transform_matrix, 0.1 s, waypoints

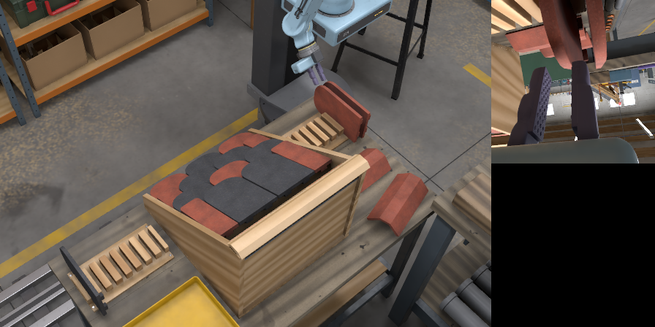R 332 -333 141, 71 -2 -70, 3 100 1, 20. Base. Camera 1302 -1536 1723, -44 39 -81, 65 76 2
matrix: -0.703 0.033 0.710 0.332 0.029 0.999 -0.018 -0.333 -0.710 0.008 -0.704 0.141; gripper: 0.020
base: 0.000 0.000 0.000

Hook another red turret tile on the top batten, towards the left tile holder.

matrix: -0.703 0.033 0.710 0.350 0.028 0.999 -0.018 -0.334 -0.711 0.007 -0.704 0.122
